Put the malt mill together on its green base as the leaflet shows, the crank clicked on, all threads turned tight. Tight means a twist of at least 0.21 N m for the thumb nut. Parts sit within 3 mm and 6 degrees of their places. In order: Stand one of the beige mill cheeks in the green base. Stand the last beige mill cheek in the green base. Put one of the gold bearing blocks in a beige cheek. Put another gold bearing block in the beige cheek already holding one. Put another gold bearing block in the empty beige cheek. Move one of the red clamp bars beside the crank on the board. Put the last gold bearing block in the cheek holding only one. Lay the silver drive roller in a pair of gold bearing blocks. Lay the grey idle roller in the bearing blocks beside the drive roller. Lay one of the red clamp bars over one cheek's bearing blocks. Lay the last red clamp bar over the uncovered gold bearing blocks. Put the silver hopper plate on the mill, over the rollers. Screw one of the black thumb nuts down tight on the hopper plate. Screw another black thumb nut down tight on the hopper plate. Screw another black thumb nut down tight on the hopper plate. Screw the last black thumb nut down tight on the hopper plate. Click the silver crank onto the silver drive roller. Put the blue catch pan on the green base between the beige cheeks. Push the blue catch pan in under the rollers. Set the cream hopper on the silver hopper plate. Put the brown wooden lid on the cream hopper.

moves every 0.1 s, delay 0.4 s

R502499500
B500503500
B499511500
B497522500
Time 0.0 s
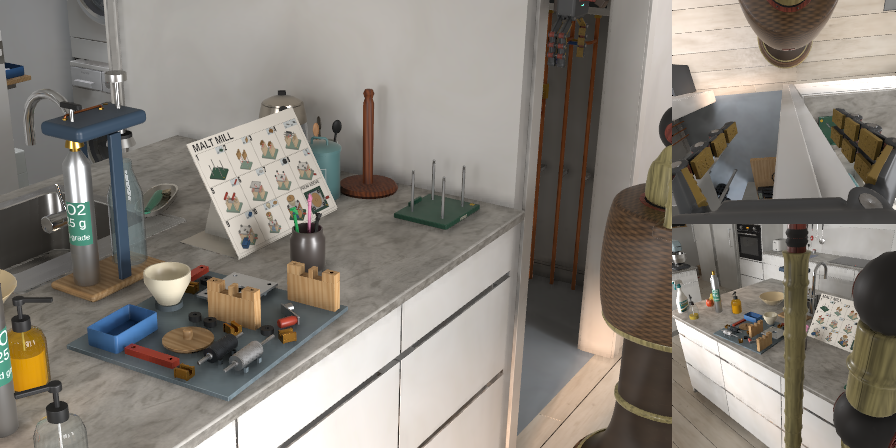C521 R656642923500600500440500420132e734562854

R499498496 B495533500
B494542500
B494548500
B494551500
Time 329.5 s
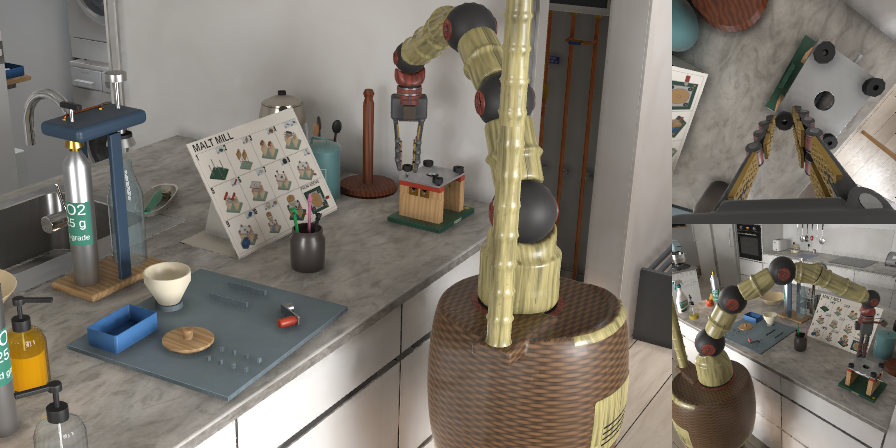C521 R550702893500600500600500497026e576597797

R500503499
hold
hold
R500499499500524500500
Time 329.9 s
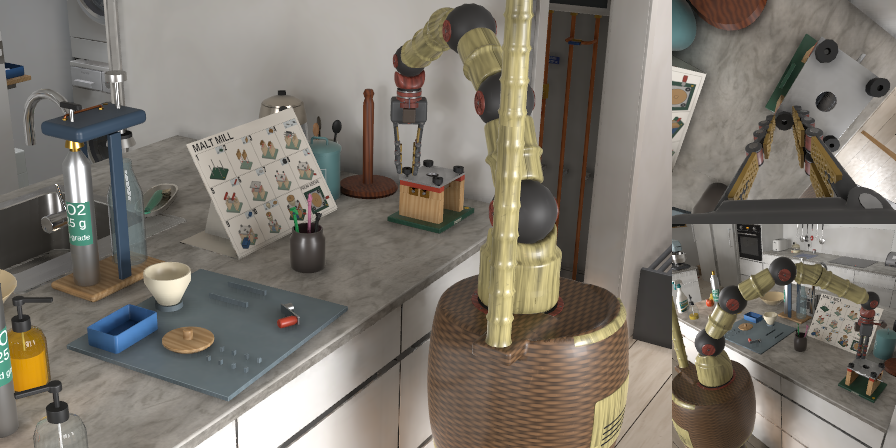C521 R550704893500600500600500497026e576598797

R501499499500549500500
R501499499500559500500
R501499498500560499500
R501499498500560499500
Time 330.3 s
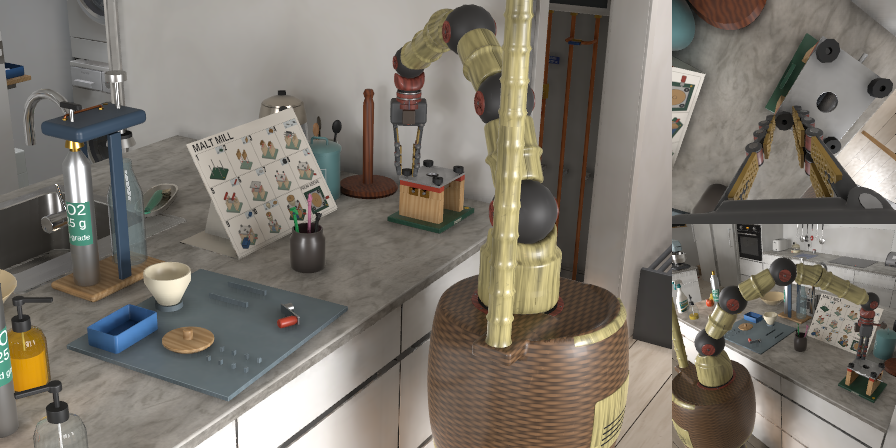C521 R550705893500600500600500493026e576598798

R501499498500560500500
R501499498500560500500
R501499498500560500500
R501499497500560500500
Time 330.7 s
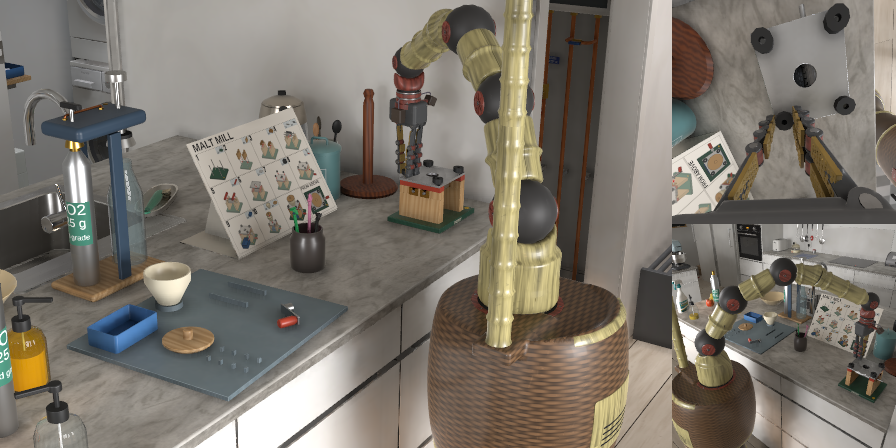C521 R550705893500600500560500420026e576598798

R501499497500560500500
R501499497500560500500
R501499497500560500500
R501499497500559500500
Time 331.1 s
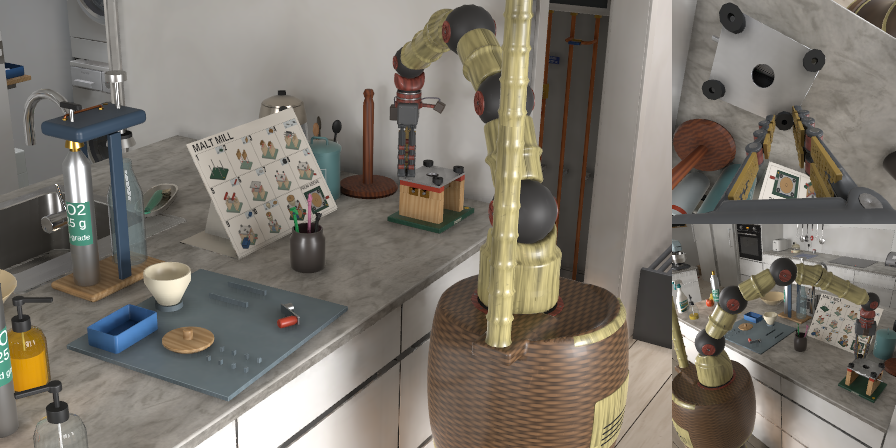C521 R550705894500600500476500403026e576598798

R501498496500559500500
R500498496500560500500
R500498496500560500500
R500498496500560500500
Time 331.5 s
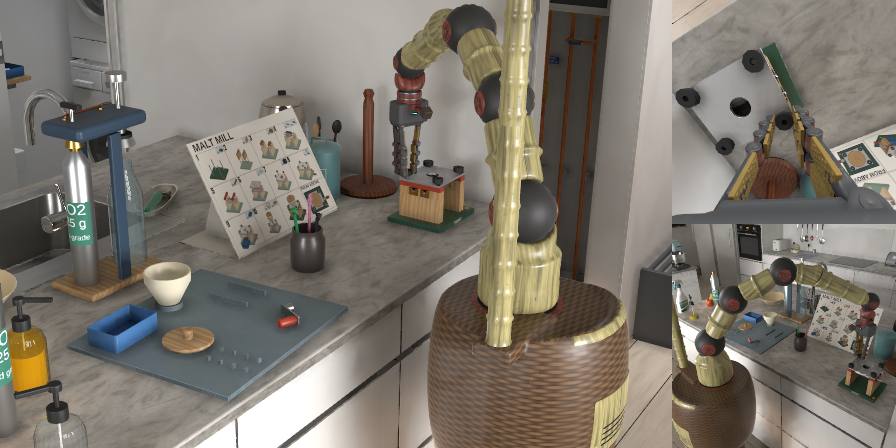C521 R550705894500600501410500457026e576598798

R500498497499560500500
R500498497499559500500
R499498497500559500500
R499498497500560500500
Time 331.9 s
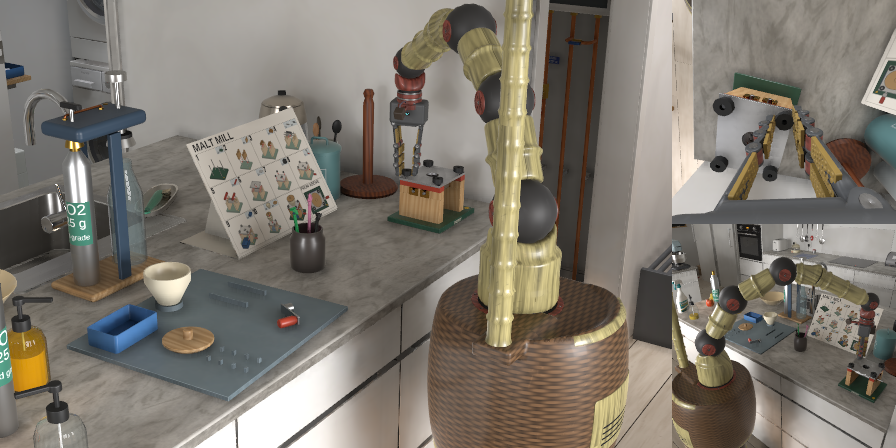C521 R551705894500600501409500542026e576598797

R499498497500560500500
R499498498500560500500
R499498498500560500500
R499498498500559500500
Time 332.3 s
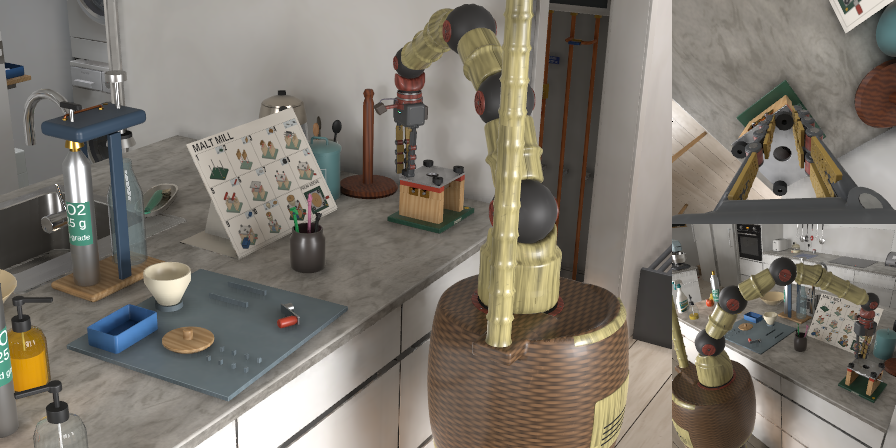C521 R551705893500600501474499597026e576598797

R499498498500555500510
R500498498500535500500
R500498498500514500500
hold
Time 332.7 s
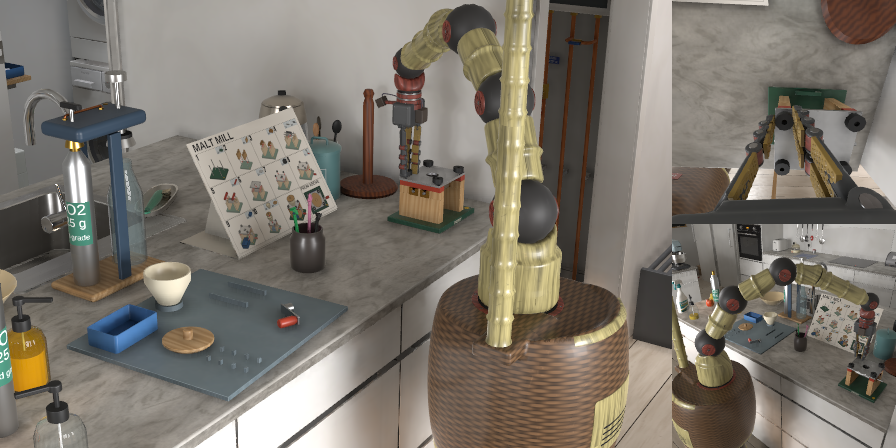C521 R550705893500600501559499581026e576598798

hold
hold
R500498499500495500500
R501498499500475500500
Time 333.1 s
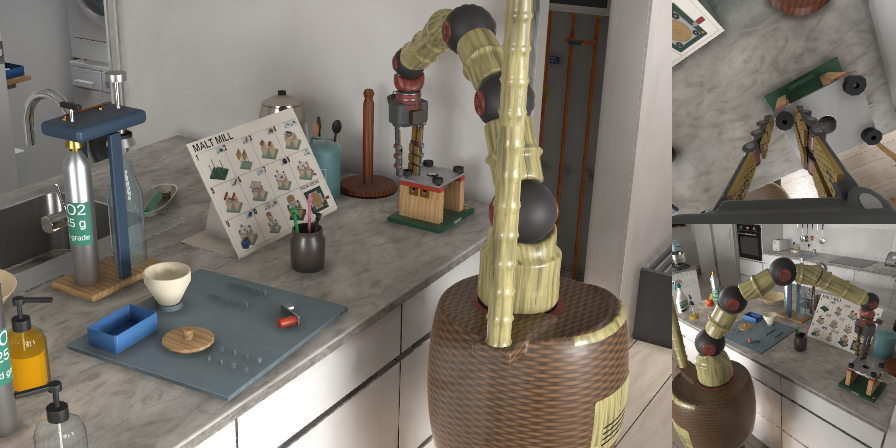C521 R550705893500600500587499549036e576598798

R501498499500453500500
R501498498500442500500
R500497498500440500500
R500497498500440501500
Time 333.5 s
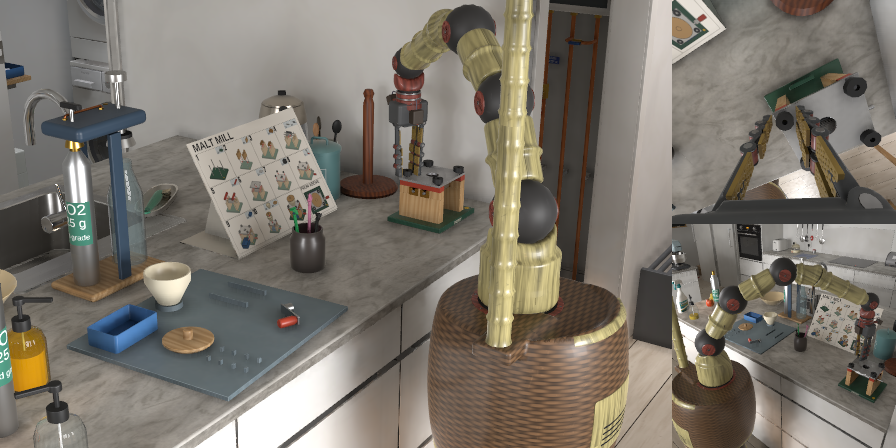C521 R550705893500600500583500555036e576598798

R500498499500440501500
R501499499500440500500
R501498498500440500500
R500498498500440500500
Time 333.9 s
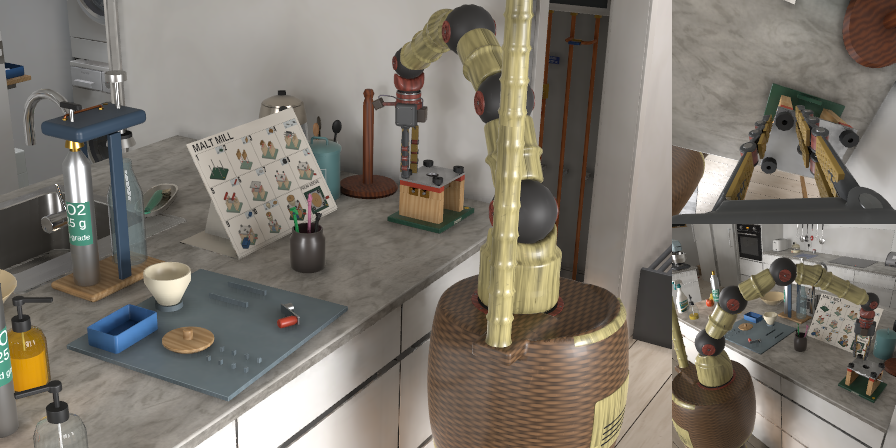C521 R550705893501600500515500599036e576598798

R500498498500441500500
R500498498500441500500
R500498499500440500500
R501498499500440500500
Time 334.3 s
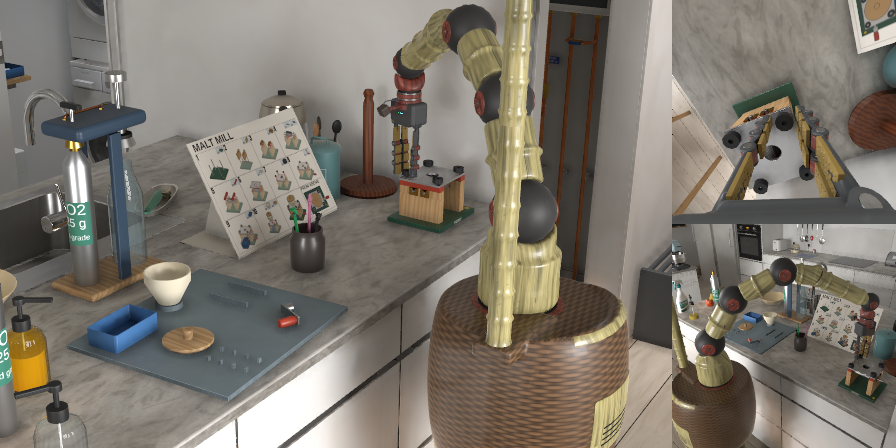C521 R550705893500600500432500574036e576598798

R501498498500440500500
R500498498500440500500
R500498498500440500500
R500498499500440500500
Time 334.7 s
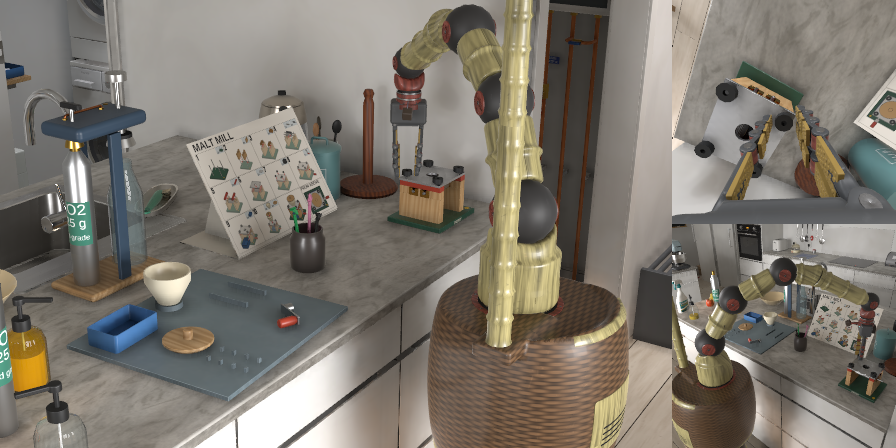C521 R550705893500600500400500495036e576598798

R500498499500440500500
R500498498500440500500
R500498498500440500500
R501497498500440500500
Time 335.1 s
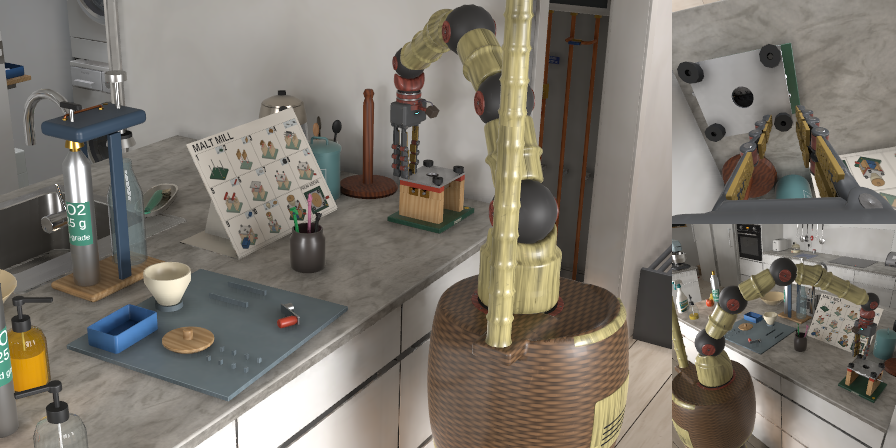C521 R550705893500600500441500419036e576598798

R501498498500440500500
R500498499500440501500
R500498499500440501484
R500498499500440500500
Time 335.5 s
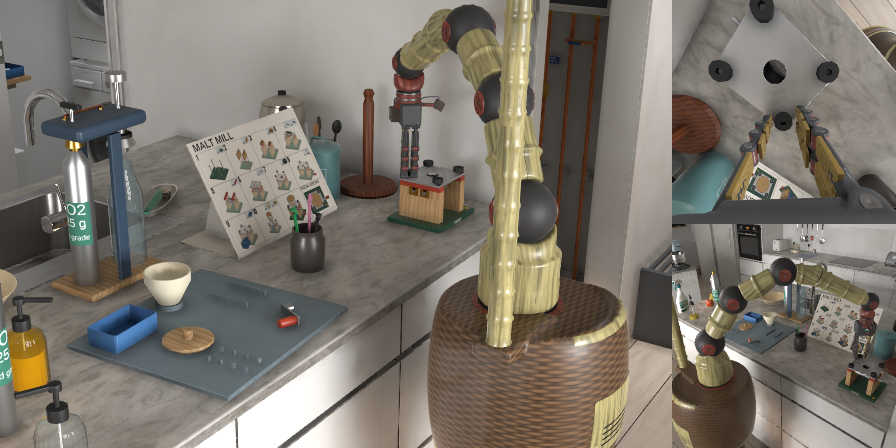C521 R550705893501600500525500403036e576598798

R500498498500445500500
R500498498500465500500
hold
R501498498500498500500
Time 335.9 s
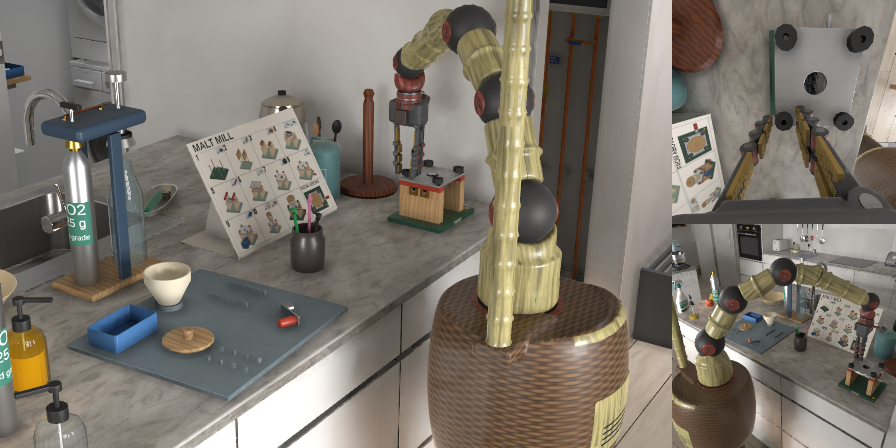C521 R550705893500600500591500459036e576598798

hold
hold
hold
R501498498500500500492
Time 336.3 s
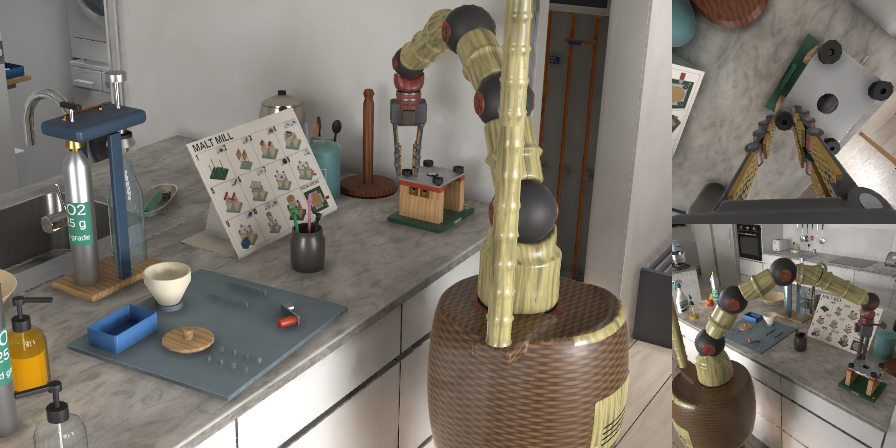C521 R550705893500600500600500500027e576598798

hold
hold
R501498498501525500500
R501498498501549500500
R501498498500559500500
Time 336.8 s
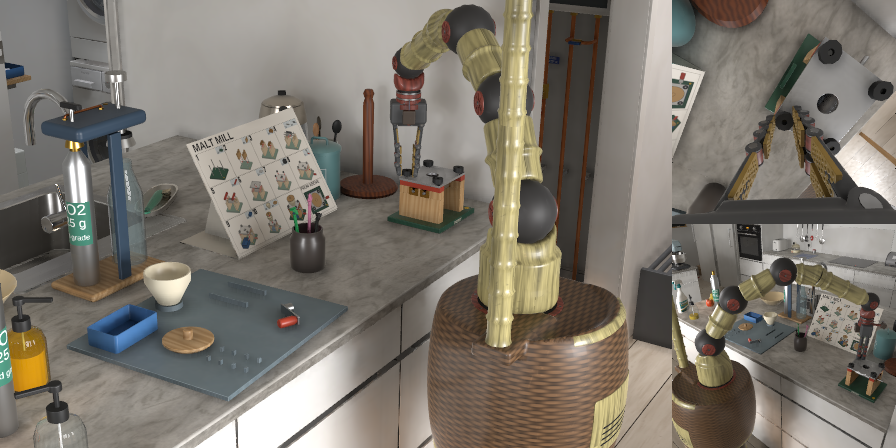C521 R550705893500600500600500500026e576598798

R501498498500560500500
R501498498500561500500
R501498498500561500500
R501498497500561500500
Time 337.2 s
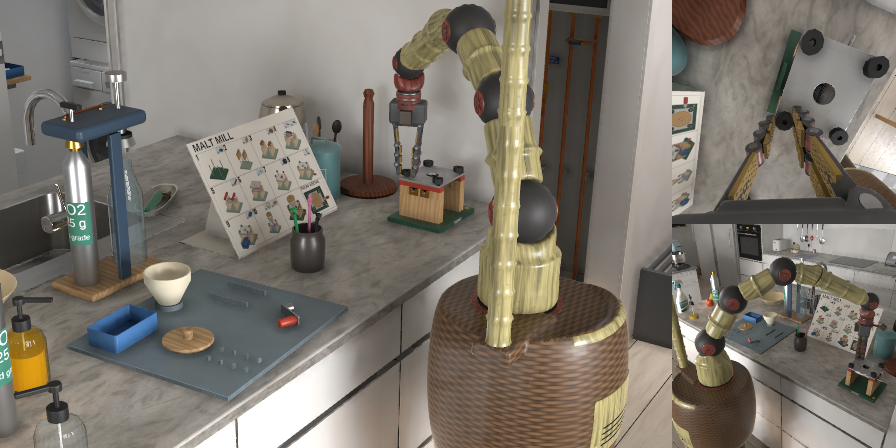C521 R550705893500600501594500466026e576598798

R501498497500561500500
R501498497500561500500
R501498497500561500500
R501498497500561500500
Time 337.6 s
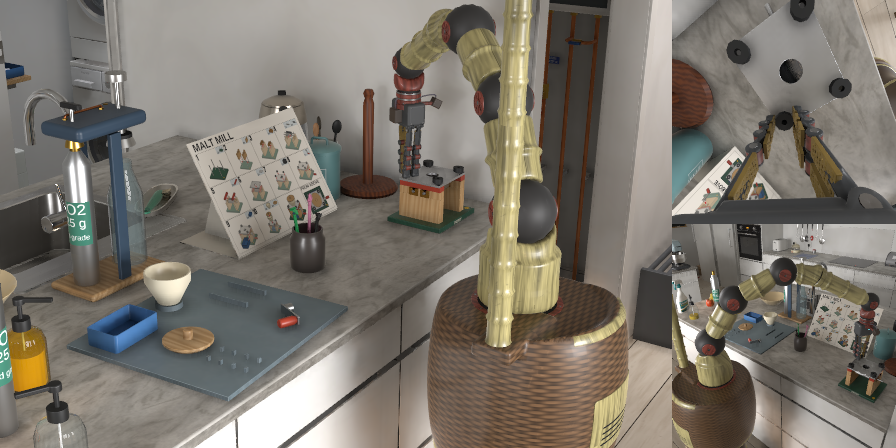C521 R550705894500600500534500406026e576598798

R501498497500561500500
R500498497500561500500
R500498497500561500500
R500498497500561500500
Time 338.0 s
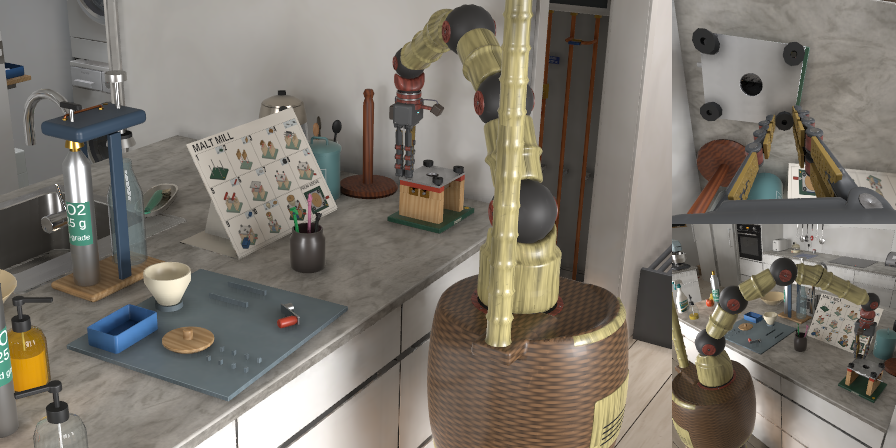C521 R550705894500600500448500414026e576598798

R500498497500561500500
R500498497500561500500
R500498497500561500500
R500498497500561500500
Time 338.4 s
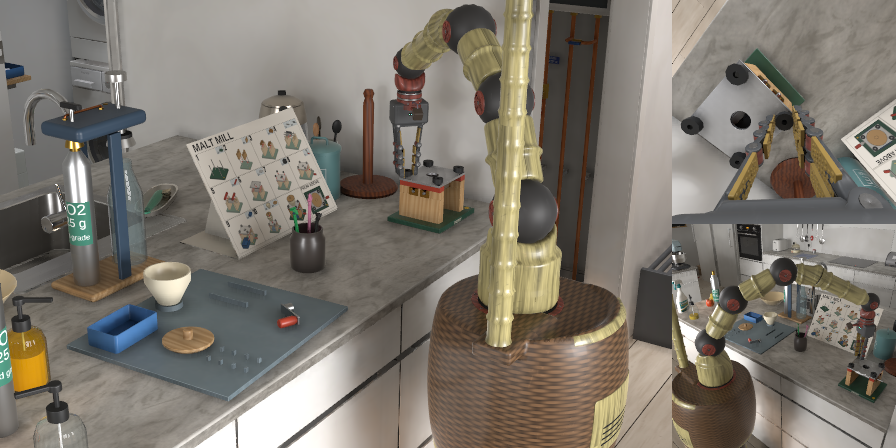C521 R551705894500600500401500486026e576598798

R499498497500561500500
R499498498500560500500
R499498498500560500500
R500498498500560500500
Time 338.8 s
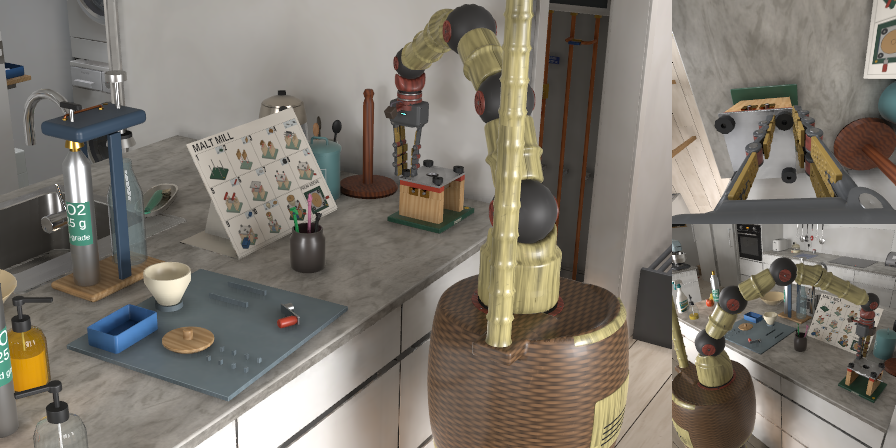C521 R551705893500600501427499568026e576598798

R500498498500560500500
R500498498500560500500
R500498498500556500510
R500498498500536500509
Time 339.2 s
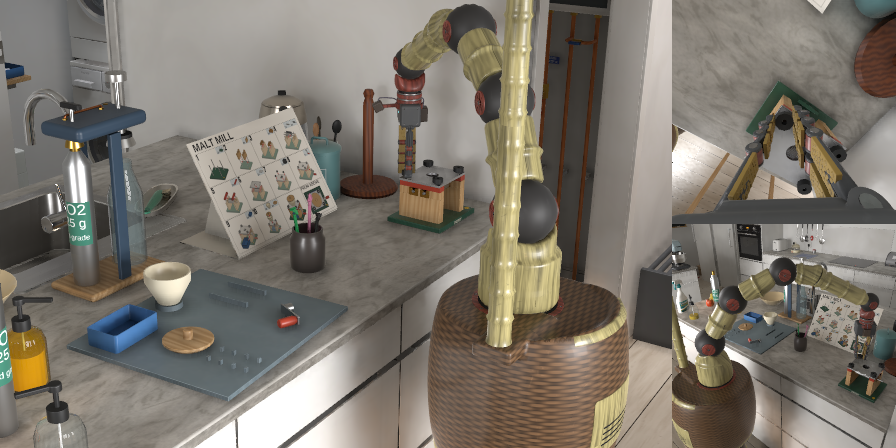C521 R551705893500600501507499600026e576598798

hold
R500498498500502500500
hold
R501498499
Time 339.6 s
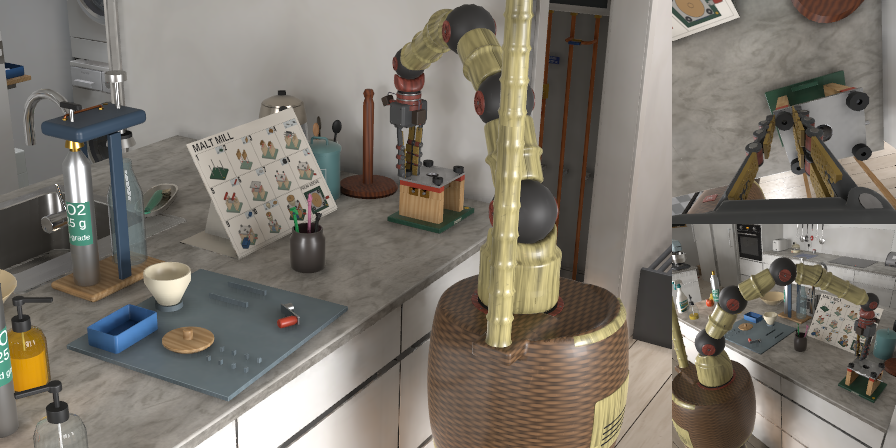C521 R550705893500600501574499567026e576598798

R501498499500496500500
R500498499500475500500
R500498498500453500500
R500497498500442500500
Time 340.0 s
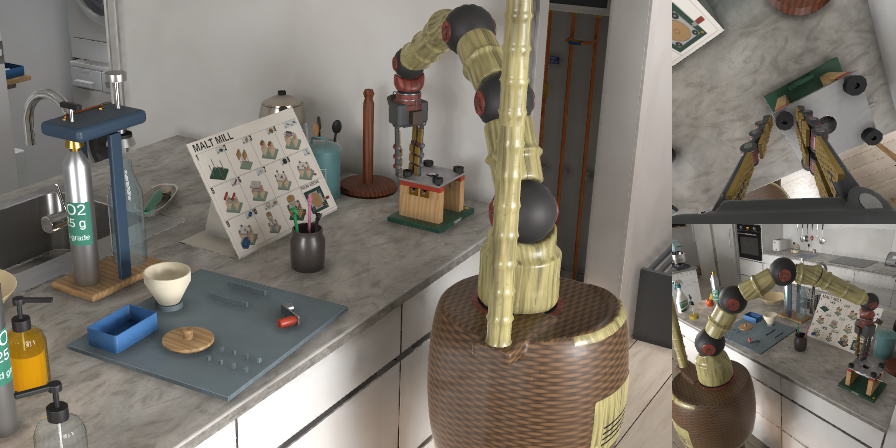C521 R550705893500600500587499549035e576598798

R501497498500440500500
R501498498500440500500
R500499498500440500500
R500498499500440500500
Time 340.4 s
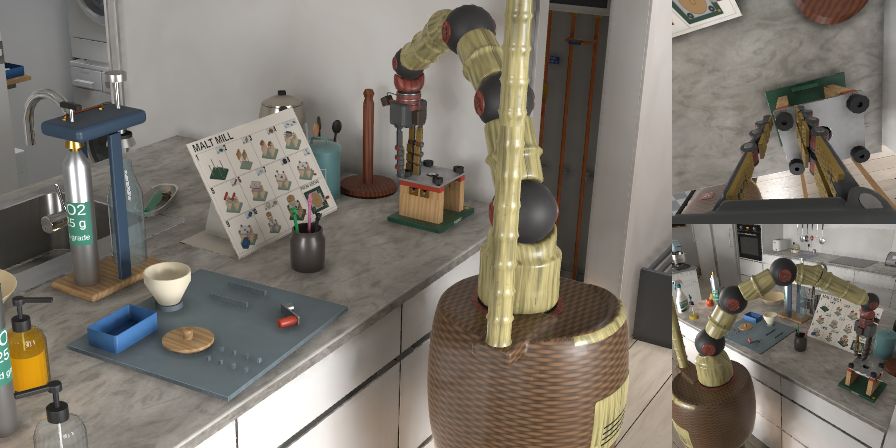C521 R550705893501600500564499576035e576598798

R500498499499440500500
R501498498499440500500
R500498498500440501500
R500497499500441501500
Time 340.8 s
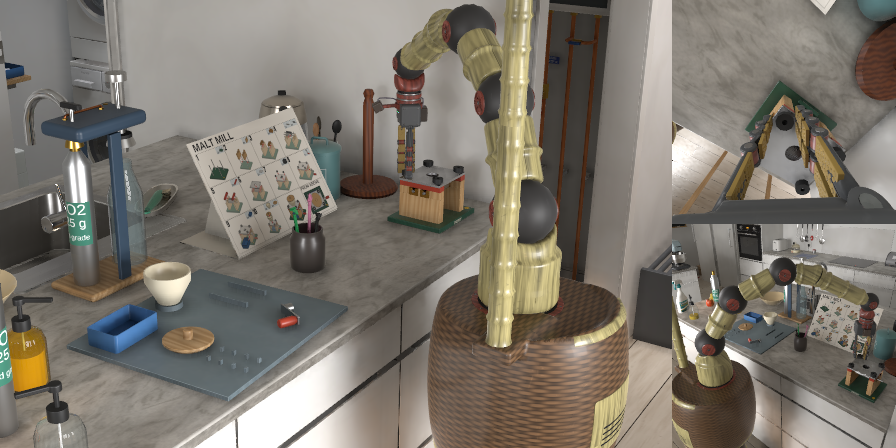C521 R550705893501600501493499600035e576598798

R501498498500441500500
R501499498500440500500
R500498499500440500500
R500498499500440500500
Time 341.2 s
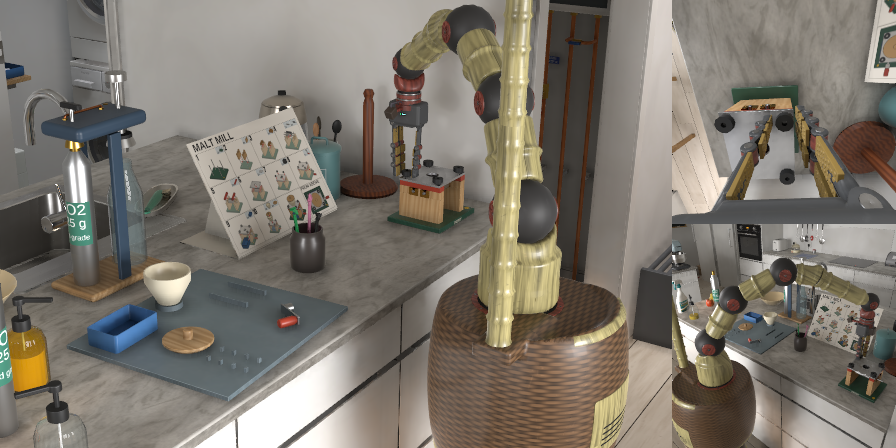C521 R550705893500600500412500548035e576598798

R500498498500440500500
R500498498500440500500
R500497499500440500500
R500498499500440501500
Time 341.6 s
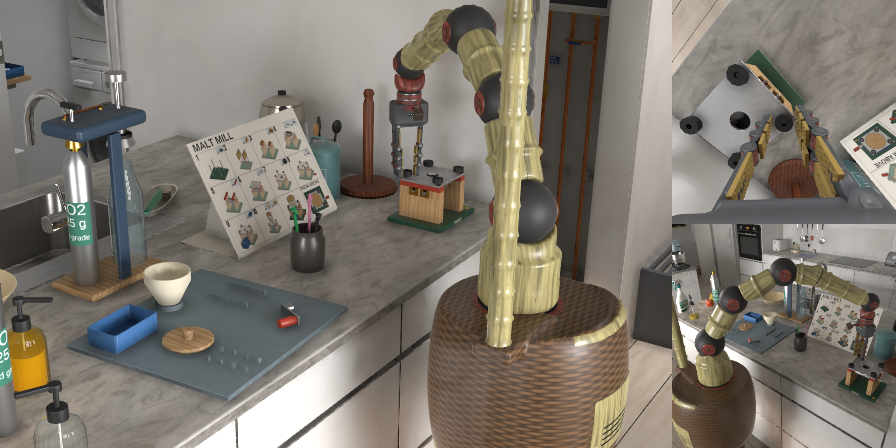C521 R550705893500600500404500473035e576599798

R500498498500440501500
R501498498500440500500
R501498498501440500500
R500498498500440500500
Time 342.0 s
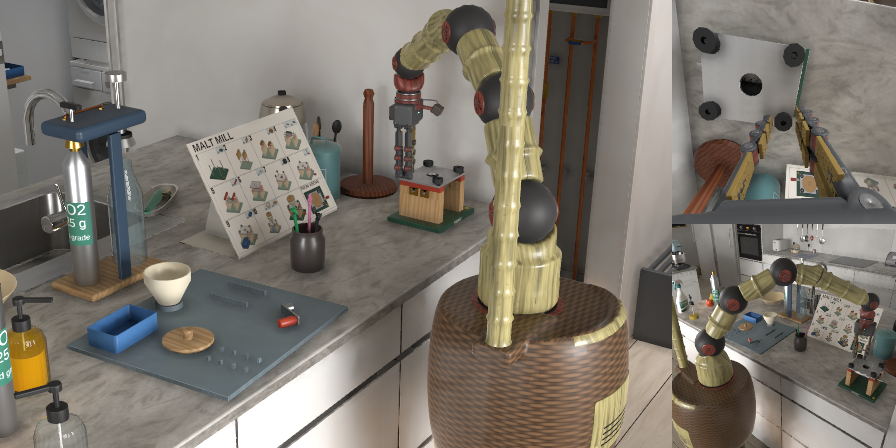C521 R550705893501600500460500408035e575599798

R500498498500440500485
R500498499500440500500
R500498499500444501500
R500498498500465500500
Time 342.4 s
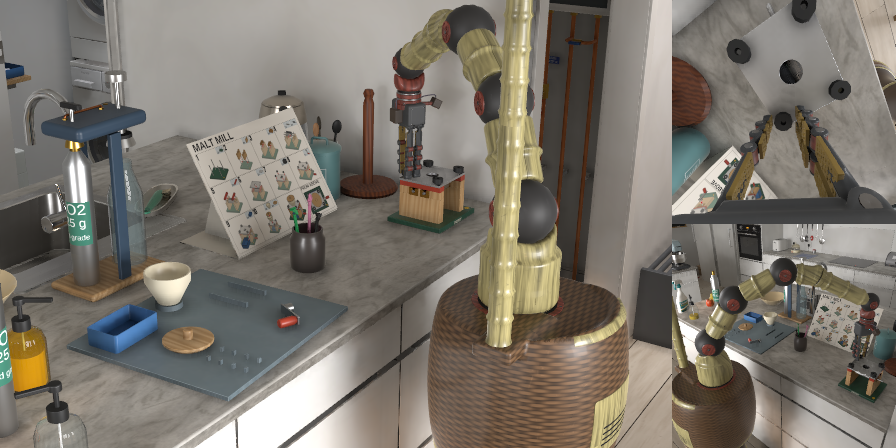C521 R550705893500600500556500417035e576598798

R501498498500487500500
hold
hold
hold
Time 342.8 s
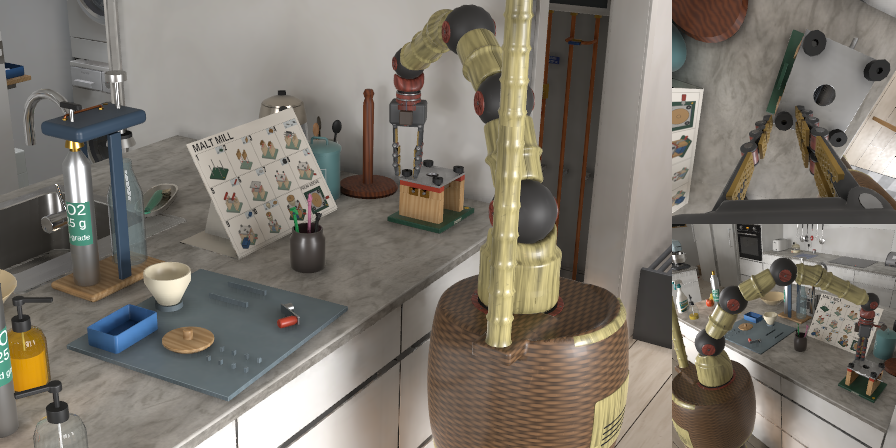C521 R550705893500600500599500488035e576598798

hold
R501498498500500500492
hold
hold
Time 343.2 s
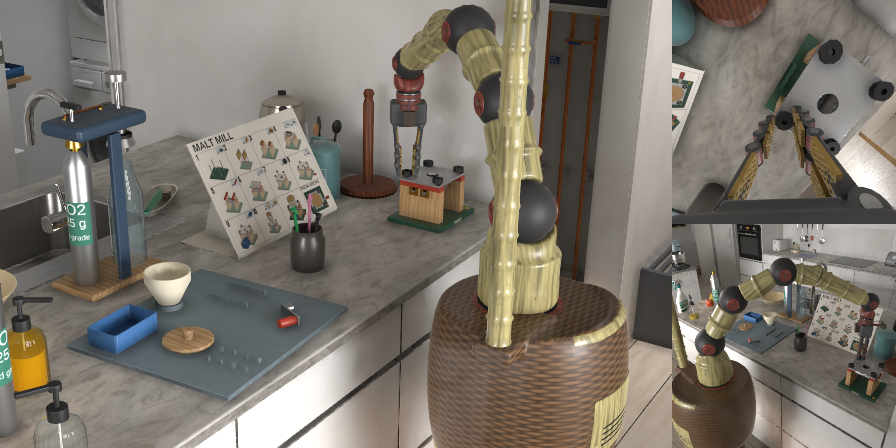C521 R550705893501600500600499500027e576598798

R501498498500525500500
R501498498501549500500
R501498498501560500500
R501498498500561500500
R501498498500561500500
